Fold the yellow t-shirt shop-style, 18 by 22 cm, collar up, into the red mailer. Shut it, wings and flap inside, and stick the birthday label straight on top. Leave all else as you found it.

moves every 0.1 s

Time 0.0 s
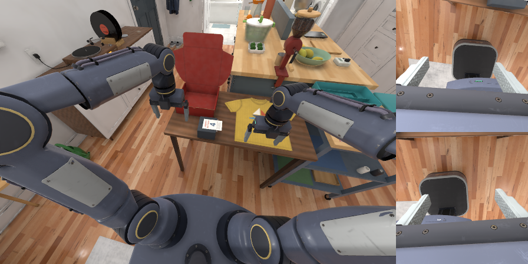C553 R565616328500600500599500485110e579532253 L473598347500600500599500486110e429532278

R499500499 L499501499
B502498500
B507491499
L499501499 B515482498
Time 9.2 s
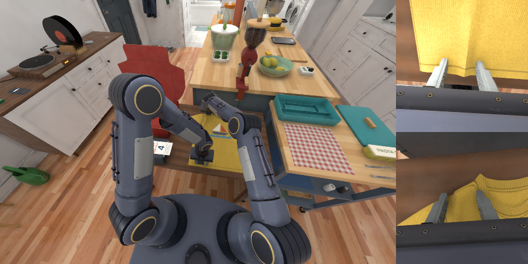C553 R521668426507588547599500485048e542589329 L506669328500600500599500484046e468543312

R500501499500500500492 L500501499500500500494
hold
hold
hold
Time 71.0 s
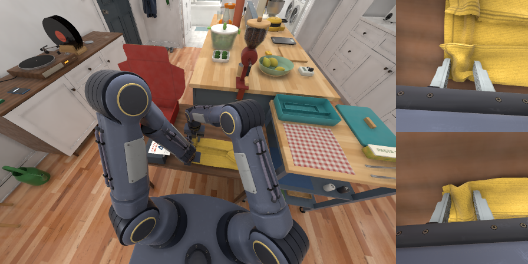C553 R496668366500600500599500484031e529562313 L491667336505594534599500484038e462539306

hold
hold
hold
R501501499500500500490 L500501499500500500490
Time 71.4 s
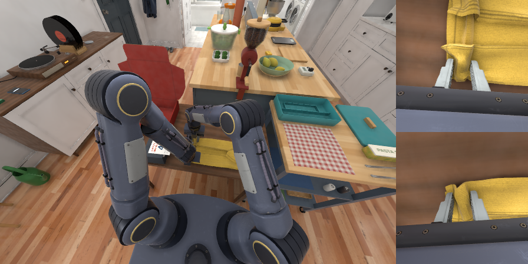C553 R496668366500600500599500484021e529562313 L491667336505594534599500484021e463539306

hold
L501501499500500500497
hold
hold
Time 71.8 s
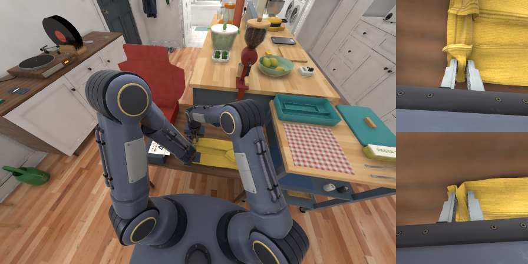C553 R496668366500600500599500484018e530562313 L491667336505594534599501484016e463539306

R500501499500500500491 L500501499499500499492
R500501499500500500491 L500501499499500499492
R500501499500500500495 L499501500500500500500
R500501499500500500495
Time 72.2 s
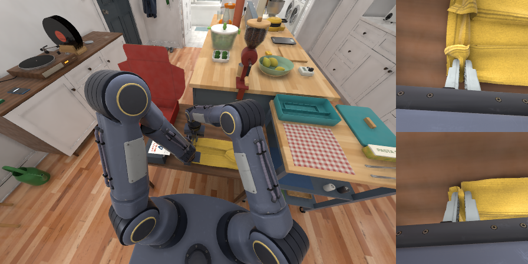C553 R496668366500600500599500484009e530562313 L491667336506594534599500484008e462539306

R500501500500500500495
hold
hold
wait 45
R498500500 L497500500
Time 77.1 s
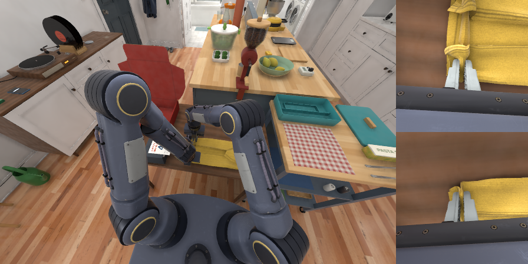C553 R496668366500600500599500485006e529562313 L491667336506594534599500484008e462539306

R494499500 L493499500
R491497500 L490498500
R488495500 L489496501
R487493501 L488493501
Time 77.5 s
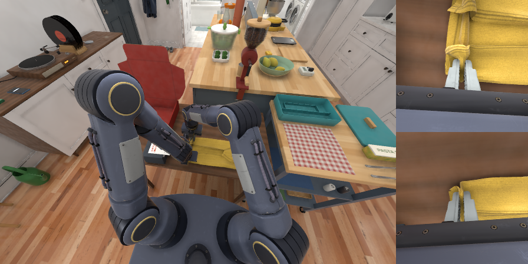C553 R492667367500600500599500485006e528563312 L487666336505594534599500484008e459538305

R486491502 L487491501
R486487502 L486487502
R486483501 L486483502
R490479500 L490480501
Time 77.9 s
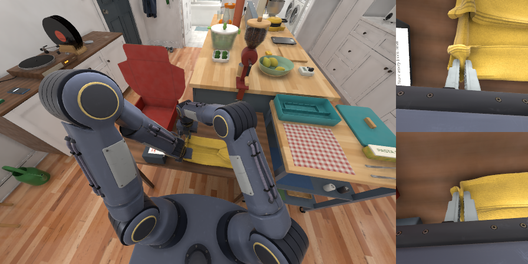C553 R486661368500600500599500485006e525563311 L481660337506594534599500484007e452535299

R496477500500500501500 L496478500500500501500
R505477499500500503500 L504477499501500503500
R511477498501500504500 L511477497501500504500
R515479497501500505500 L516479497501500505500
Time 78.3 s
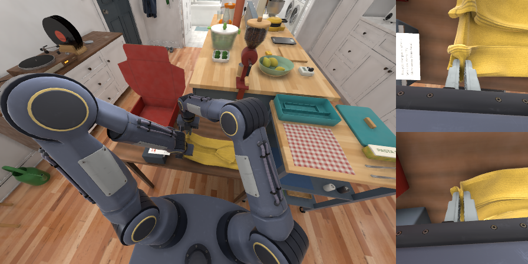C553 R488651367496600501599504485006e529558309 L484650337502594535599504485007e445532291

R517480497501500505500 L517480497501500506500
R518482496500500505500 L517482497501500506500
R517483496500501506500 L517484496500500505500
R517484497501500506500 L518485496501500506500
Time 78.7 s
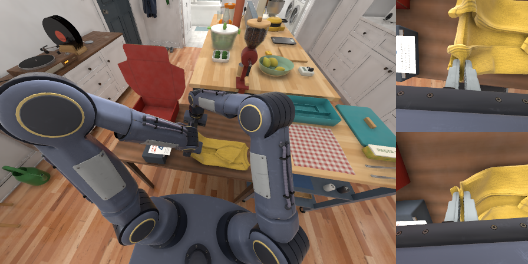C553 R496644366487599502598513484006e539551306 L491643336494593535598512485007e447531289

R518485497501500506500 L519486496501500506500
R519487496501500507500 L520487496501500506500
R520488496501500507500 L520488497501500507500
R520490496501500507500 L520491496501500507500
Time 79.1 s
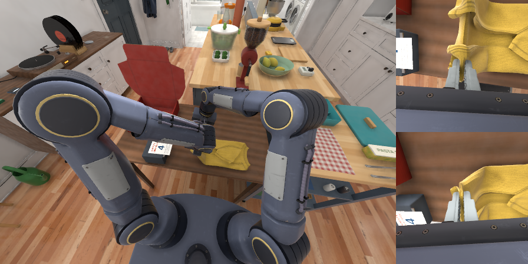C553 R504638365478597504596522485006e549546302 L499638335484592537596522485007e453531290

R521492496501500507500 L520493495501500507500
R521494495501500507500 L521494496501500507500
R521494496501500507500 L522494496501500507500
R522495496501500507500 L522495496502500507500
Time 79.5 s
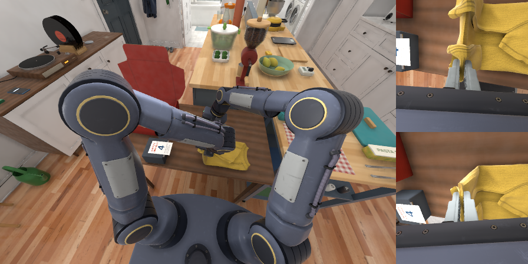C553 R513636364468595505593532485006e560543299 L508635333475589538593533485007e464533293

R522496496501500507500 L522496496502500506500
R521496495501500507500 L522497496501500506500
R522497495501500506500 L522498495501500506500
R522499496501500506500 L522500495501500506500
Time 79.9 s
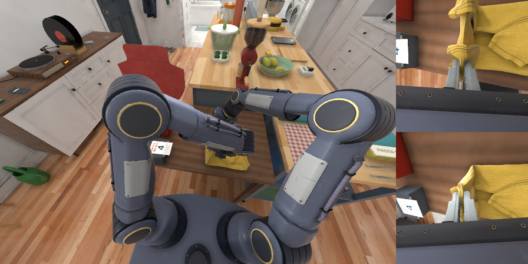C553 R523635362459591506590542486006e570543295 L518634331467586540590542486007e476535294

R522501496501500507500 L522501496501500506500
R521503496501500507500 L521504496501500506500
R521506496501500506500 L522506496501500506500
R521508496501500506500 L522508496501501506500
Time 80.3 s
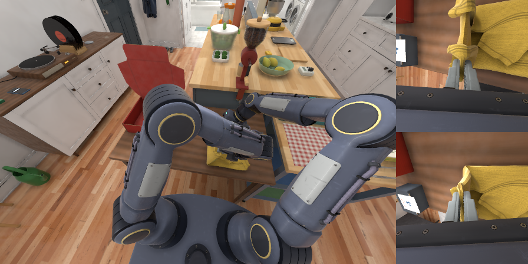C553 R532637361451587508586550487006e579544293 L528636330459582541586550487007e488541295

R521508496501500506500 L521509496501501506500
R521509496501500505500 L520510496501500505500
R520510496501500505500 L520510496501500504500
R519512496500500504500 L519511496501500504500
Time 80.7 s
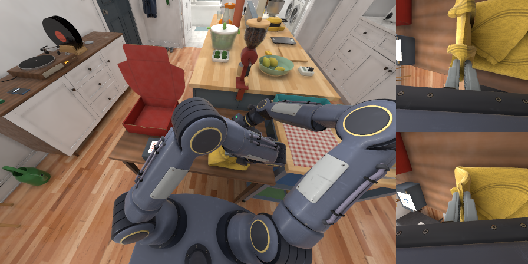C553 R541641359444582509581557487006e587547292 L537641329453578542581557487007e501548294

R519513496500500504500 L518513496501500504500
R518514496501500504500 L518515497501500504500
R517516496501500504500 L518517497501500503500
R516516497 L515516497501500502500
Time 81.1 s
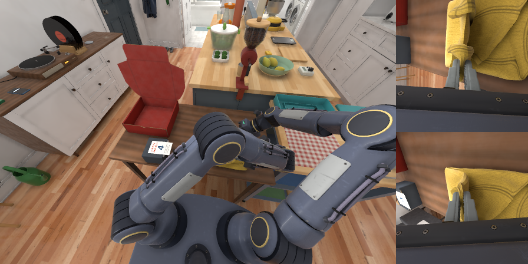C553 R549648358439579509578561488006e593551293 L545648327448574542578561488007e511557294

R513515498500501501500 L513515497
R511514497 L511514497
R510513497 L510513497
R508511498 L508511498
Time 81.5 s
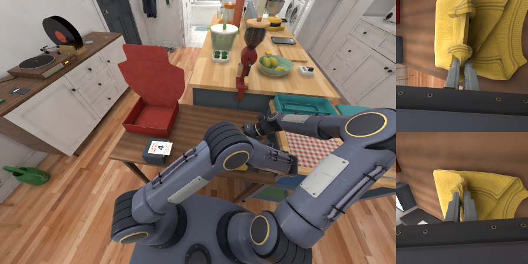C553 R554654357439579510578562487006e596554294 L550654326448574543578562488007e517563293

R506510498 L506509498
R505507498 L504508499
R503505499 L503506499
L501503499
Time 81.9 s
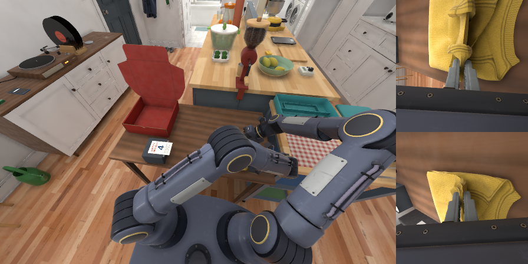C553 R556658357439579510578562487006e598556295 L552657326448574543578562488007e520567293

hold
R499499499
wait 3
R498499499
R497499499 L498499500
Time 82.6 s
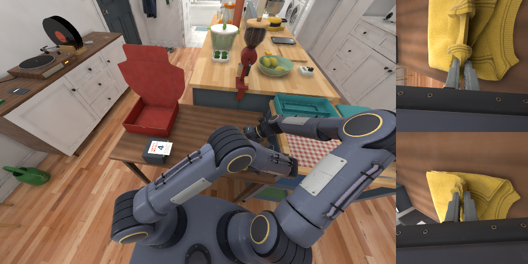C553 R556658357439579510578562487006e598557295 L552657326448574543578561488007e520567293

hold
hold
hold
R502502499 L502502498
R505505498 L505505498
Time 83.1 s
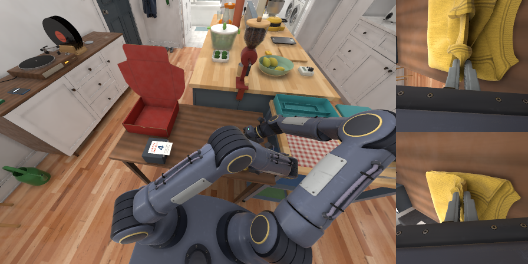C553 R557659356439579510578562487006e598557295 L553658326448574543578561488007e520567293

R507507498 L506507498
R506507499 L505507498
R504505499500500499500 L505505498500500499500
R503503499500500498518 L503504499499500498517
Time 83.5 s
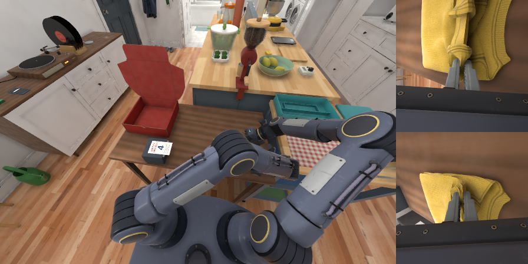C553 R559661356440579510578561487006e599559296 L555661326449575543578561488007e522571292

R501500499500500496500 L501501499499500496500
R499498499499500493538 L499498499499500493537
R498496499498499490500 L499496499499500490500
R499495499498500488540 L499494500498500487535
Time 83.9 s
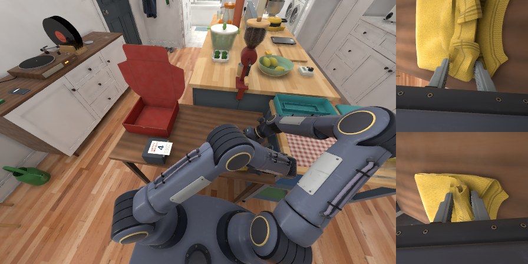C553 R560661356449586508585551487037e595555296 L555660326458581541585551487049e519567293

R499494499498500485532 L498494500498500485500
R497495500498500484526 L496494499498500484514
R496496500497500483500 L496496500497500483500
R497498499497500482500 L497497500497500482500
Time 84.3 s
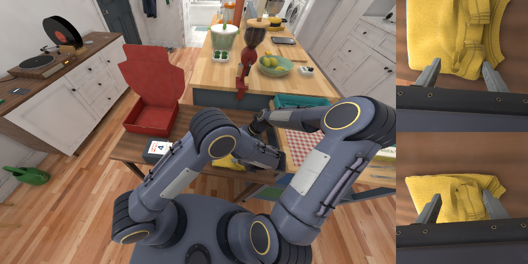C553 R559659356471596504594529485070e583549297 L554659326479590538595529485070e509556296

R497499500497500481500 L497499500497500482500e473481510
R497500500497500481500 L496499500497500482500
R497500500497500482500 L496500500497500482500
R498499499498500484500 L498499499497500484500
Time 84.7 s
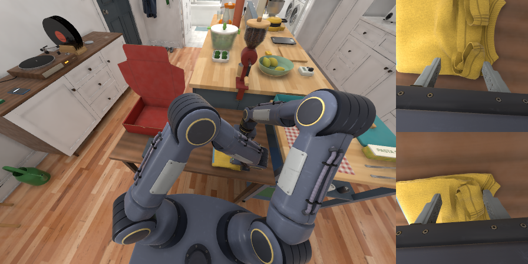C553 R558660356498600500599502484070e568546300 L553659326504594534599502485070e498548299

R499498499498500486500 L498499499498500486500
R499499500498500488500 L499499499498500488500
R499499500499500492500 L499500499499500493500
hold
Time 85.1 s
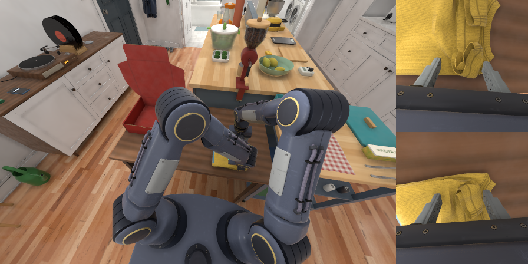C553 R558659356512599498598488484070e558546302 L553659326517593532598488485070e493545299

hold
hold
R500499499499500496500 L500499499499500495500
R501499499499500491497 L501499499498500490497
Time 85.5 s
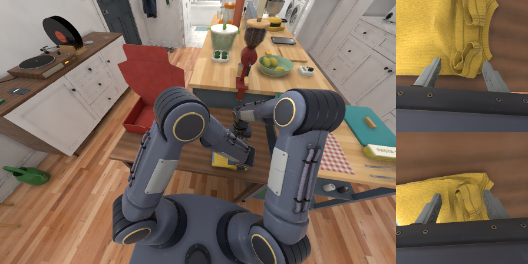C553 R558659356516599497597484484070e556546302 L553659326521593531597483485070e492545299

R502499499498500487500 L501499500498500488500
R505499498498500486500 L504499499498500487500
R508499498498500488500 L508499498499500488500
R511499497499500490500 L511498497499500490489
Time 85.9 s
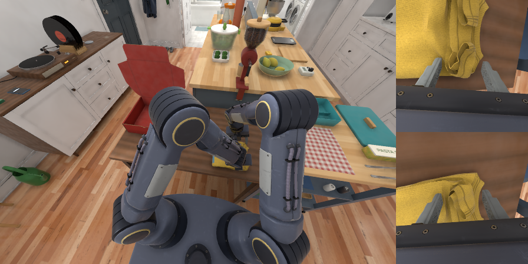C553 R561659356534594495593466485067e547548304 L556659326537588529593466486060e492542295

R514500497499500494491 L514499496499500494500
R515501497500499498485 L515501497500500498494
R517501496500500500500 L517501496
R517500496500500500496 L517500496500500500496e505507509
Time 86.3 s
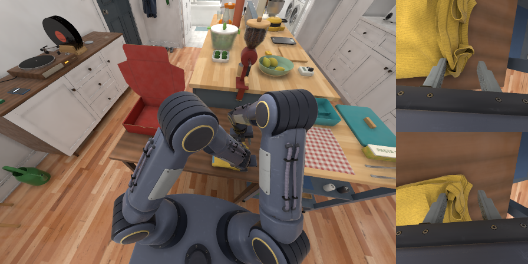C553 R568660355537593494592463486048e547548304 L563659324540587528592463486048e496544293

R518500497 L517501497
R518501497 L517502497
R518501496 L518501496
R517501496 L517500496
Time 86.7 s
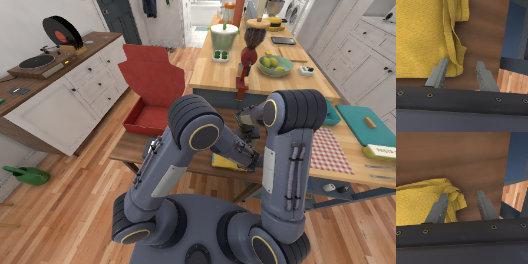C553 R576660353537593494592463486048e551548304 L571660323540587528592463486048e499547296

R517501497 L516501497
R516501497500500500497 L516502497500501500497
R515501497 L515501497
R513500497 L513500497
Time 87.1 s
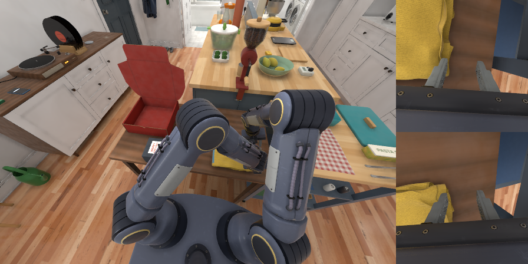C553 R583661352537593494592463486047e554548304 L578661322540587528592463485048e502551297

R511499497 L511498497
R508497497 L508497498
R505493498501500502500 L505493499501500501500
R500488499501500504500 L501489499501500504500
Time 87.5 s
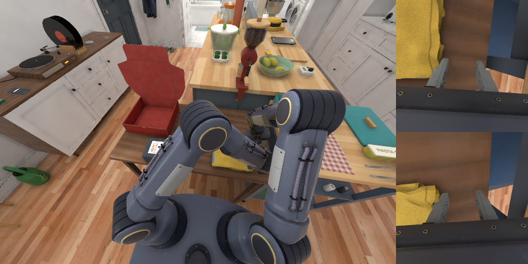C553 R587659352535594495592465486045e557547303 L581659321538588529592464485045e504552298

R493485500501500507500 L494484500501499507500
R487483502501500510500 L487483501502500510500
R480484503502500511500 L480485502502500511500
R474487503502500511500 L475488503502500512500
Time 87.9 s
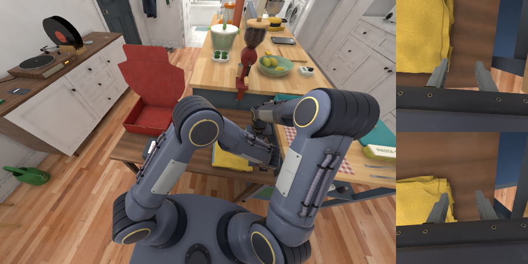C553 R580653353521598497597479485045e563543297 L575652323525592531596478485045e500550299

R468491504502500511500 L468491504502500512500e487494505
R464495505502500511500 L464495505502500511500
R464498505501500510500 L464499506501500509500
R465500505501500508500 L465500505501500508500
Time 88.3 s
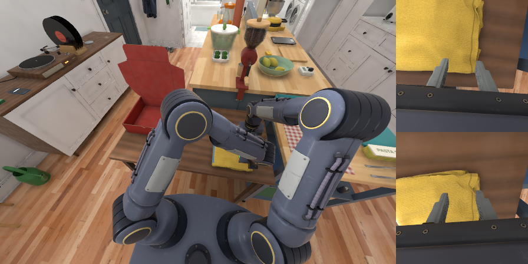C553 R566651355506600499599494485045e565542296 L561651325511594533599494484045e494547301

R470501504501500506500 L470501504501500506500
R474500503501500505500 L475500503501500505500
R486500501 L486500501
R496500500
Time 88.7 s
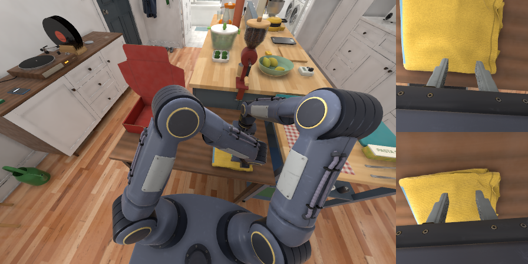C553 R557652356500600500599500485045e564543297 L552651326506594534599499484045e490544300

hold
hold
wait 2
R495499500 L495500501
R490499500 L490500503
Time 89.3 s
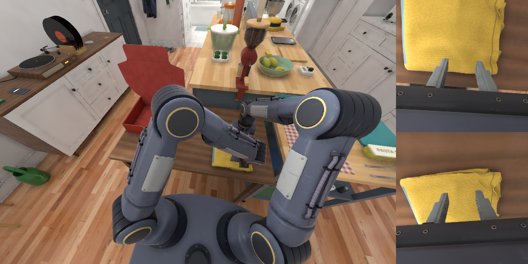C553 R556652357500600500599500485045e564543297 L551651327506594534599500484045e490544300

R486499501 L486499503
R484500502 L485499502
R482500502 L482500502
R480501502500500499500 L480501502500499499500
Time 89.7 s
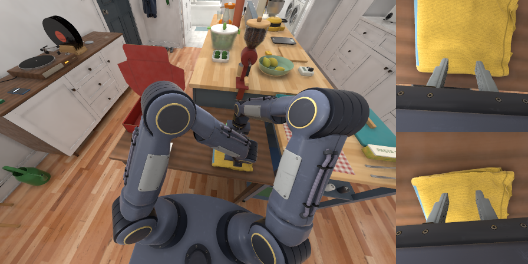C553 R549652358501600500599499485045e561543298 L544652328506594534599499484045e486542300

R478501503 L478502502
R476502503500500499500 L476503503500500499500
R477503502500500498500 L478503503500500498500
R478504503500500498500 L479503503499500498500
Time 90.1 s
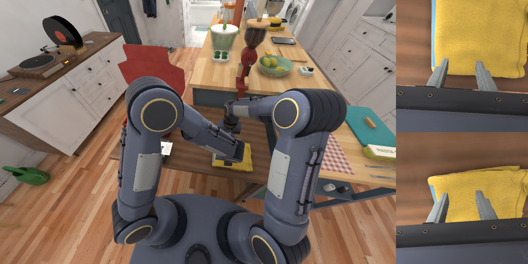C553 R540654359503600500599497485045e554545300 L535653329508594534599497485045e480540300

R477505503500500498500 L477505503499500498500
R477507503500500497500 L477507503500500497500
R479510502500500497500 L478510503500500497500
R481513502499500497500 L480512502500500497500e494500504
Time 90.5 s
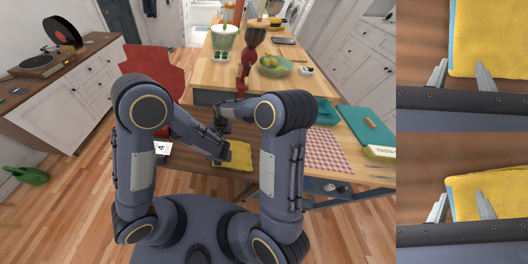C553 R531658361507600499599493485045e546548304 L526657331512594533599493485045e475538300

R487514502 L487514501e502503505
R493515500500500499500 L493516500500500499500e510505503
R498515499 L498515499e515506501
R499514499 L499514498e516506500
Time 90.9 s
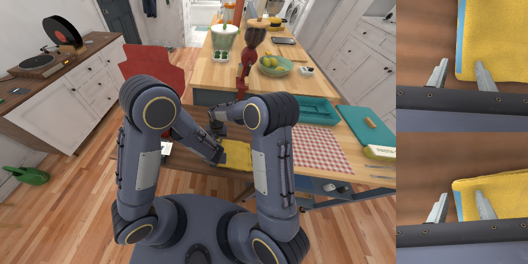C553 R528664361509600499598491484045e542552307 L523663331513594533598491484045e478539301

R500511499 L500511499e514505500
R500508499 L500508499e511504501
R500504499 L500503499e505502501
Le502501500
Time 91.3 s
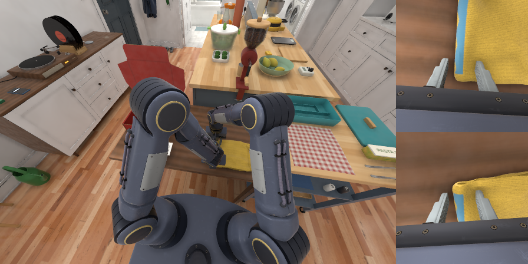C553 R528667361509600499598491484045e541554309 L523666331513594533598491485045e483541301

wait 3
L500500500
hold
hold
L500500499
hold
hold
R500500500500500500491 L500500499500500500491
